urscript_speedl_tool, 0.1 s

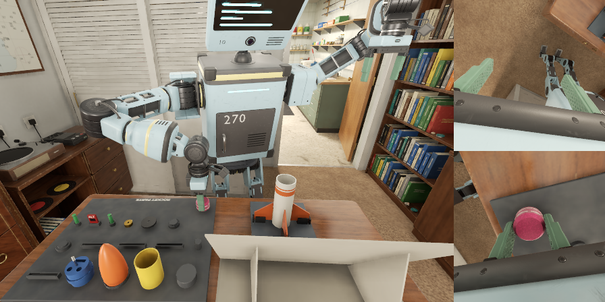R -95 486 569, 1 100 -1, -2 -1 -100, 45. L 511 101 732, 0 100 0, -97 0 -23, 110. Base. Camera 521, -1 45 89, 100 2 0

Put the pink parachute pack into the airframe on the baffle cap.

speedl(in_tool([0.011, 0.001, -0.080, 0.00, 0.00, 0.00]), a=5) # right
rq_move(162) # right
speedl(in_tool([0.000, 0.000, 0.000, 0.00, 0.00, 0.00]), a=5) # left
rq_move(0) # left
set_base([0.000, 0.000, 0.00])
